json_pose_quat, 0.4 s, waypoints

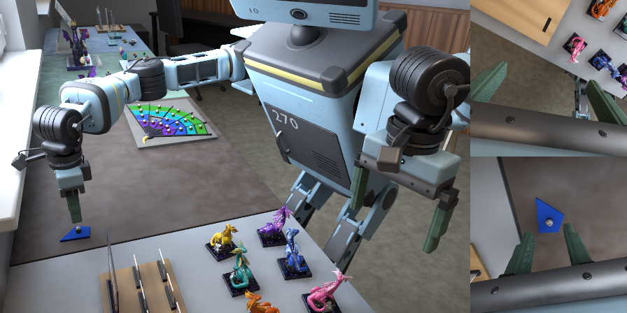R 671 -124 866, 1 0 -100, -16 -99 0, 40. L 368 429 1050, 0 0 -100, 0 -100 0, 110. Base. Camera 834 655 1388, -55 -70 -46, -80 60 3
{"right": {"position": [0.671, -0.124, 0.866], "rotation": [0.000, -0.997, 0.078, -0.004], "gripper": 0.040}, "left": {"position": [0.368, 0.429, 1.050], "rotation": [0.000, 1.000, 0.000, 0.000], "gripper": 0.110}, "base": [0.000, 0.000, 0.000]}

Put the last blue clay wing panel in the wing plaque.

{"right": {"position": [0.668, -0.125, 0.828]}}
